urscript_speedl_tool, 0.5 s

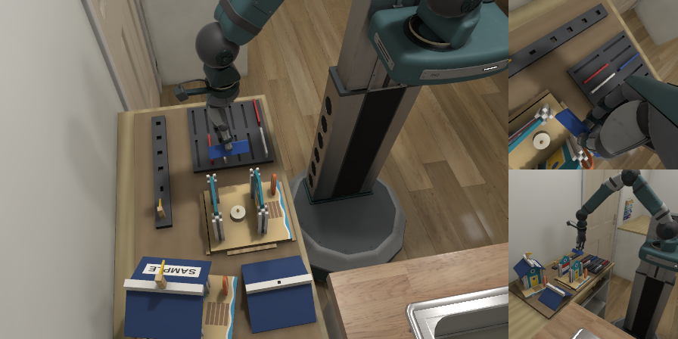R -55 677 519, 23 80 -55, -25 60 76, 3, tips 15 37 124, 21 55 125, 4 55 125. Base. Camera 1741, 0 83 56, 100 -1 0

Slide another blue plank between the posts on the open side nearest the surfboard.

speedl(in_tool([0.001, 0.009, 0.068, -0.02, 0.05, 0.21]), a=5)
rq_move(255)
set_thumb([0.000, 0.000, 0.000])
set_index([0.000, 0.000, 0.000])
set_middle([0.000, 0.000, 0.000])
set_base([0.000, 0.000, 0.000])
